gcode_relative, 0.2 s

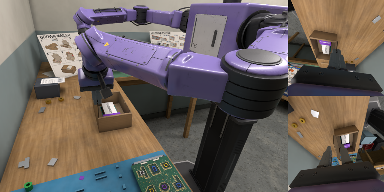R 572 -226 207, -6 40 -91, -99 -10 2, 28. L 541 82 175, 2 -41 -91, 100 9 -2, 2. Base. Camera 530 610 455, -25 -86 -45, -97 24 6

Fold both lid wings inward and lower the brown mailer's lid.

T1 G91 G1 X2.9 Y7.5 Z-16.9 A0.0 B-0.1 C0.6 S28.4
T2 G91 G1 X0.0 Y0.0 Z0.0 A0.0 B0.0 C0.0 S0.0
